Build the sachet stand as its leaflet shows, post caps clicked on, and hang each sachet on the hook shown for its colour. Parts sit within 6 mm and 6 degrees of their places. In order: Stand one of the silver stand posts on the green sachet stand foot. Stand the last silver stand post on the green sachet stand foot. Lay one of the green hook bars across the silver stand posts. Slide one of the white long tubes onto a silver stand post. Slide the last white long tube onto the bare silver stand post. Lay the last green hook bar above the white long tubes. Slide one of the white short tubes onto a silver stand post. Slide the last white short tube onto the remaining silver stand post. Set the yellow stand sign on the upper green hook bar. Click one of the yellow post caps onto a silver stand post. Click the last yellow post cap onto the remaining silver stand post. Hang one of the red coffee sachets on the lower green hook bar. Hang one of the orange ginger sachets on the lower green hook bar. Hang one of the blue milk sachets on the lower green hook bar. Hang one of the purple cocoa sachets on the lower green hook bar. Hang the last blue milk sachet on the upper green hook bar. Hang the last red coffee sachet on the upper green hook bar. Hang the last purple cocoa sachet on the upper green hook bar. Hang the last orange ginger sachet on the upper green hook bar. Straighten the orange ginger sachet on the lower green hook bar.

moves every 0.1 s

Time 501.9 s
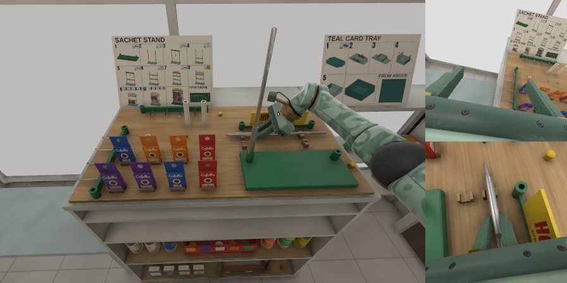C542 R547615381441579513498482598015e589566303 L392523313488553584599508509110e374511201 E493542

R499502500
hold
R500500500
R500490500
R501479499500498499500
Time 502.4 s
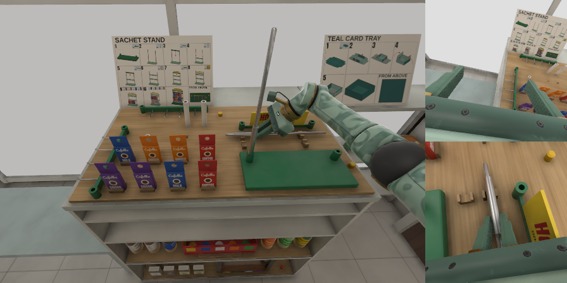C542 R547614381441579513498482598015e589566303 L392523313488553584599507509110e374511201 E493542

R506473496500490495500
R512475493500481490500
R516478492502474486500
R520480491503470484500
